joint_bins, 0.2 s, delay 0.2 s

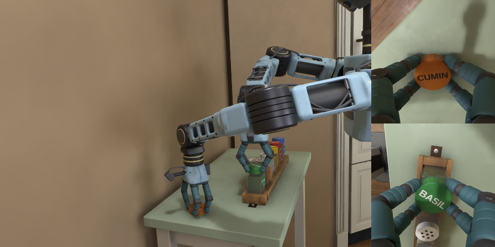R joints 108 -3 -111 90 109 -69 84, 385 88 110, 0 0 -100, 100 3 0, 29, tips 19 -22 130, 19 23 130, -19 23 131, -19 -22 130. L joints 85 37 -103 77 -91 73 -5, 544 211 18, 0 0 -100, 70 -72 0, 28, tips 19 21 130, 19 -23 131, -19 -24 131, -19 22 131. Torso joints 707. Base. Camera 242 1046 420, 35 -92 -17, -94 -34 -7

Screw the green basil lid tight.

136 124 121 128 138 135 214 32 128 128 128 128 128 128 128 128 127 128 128 128 128 128 128 128 128 128 128 31 128 128 128 128 128 128 128 128 128 128 128 128 128 128 128 128
